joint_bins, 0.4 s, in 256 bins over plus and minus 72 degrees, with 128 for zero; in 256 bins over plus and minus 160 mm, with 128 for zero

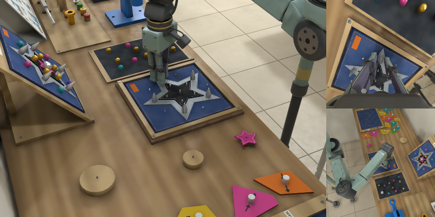R joints 86 100 -75 118 -74 98 -84, 599 -176 34, 0 0 -100, -88 -47 0, 19. Torso joints 573. Base. Camera 979 637 681, -32 -69 -65, -90 44 -2

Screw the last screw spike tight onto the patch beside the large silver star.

127 125 130 128 126 131 38 40 127 128 128 128
